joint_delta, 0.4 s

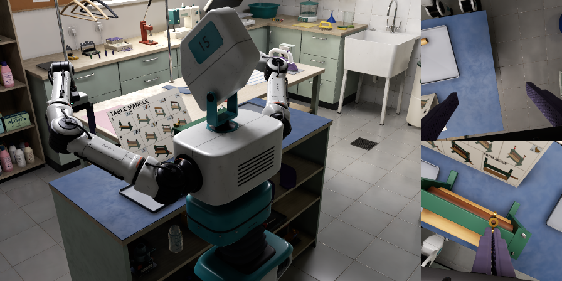R joints 129 50 -112 72 -69 105 2, 498 -386 275, 0 1 -100, 31 -95 -1, 3. L joints 118 33 -96 64 108 -109 33, 538 257 289, 0 0 -100, 0 100 0, 128. Torso joints 396. Base. Camera -725 835 922, 64 -63 -44, -71 -71 -2

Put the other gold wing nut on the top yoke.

R500556478456453504563497 L500500500500500500499500 B500500500
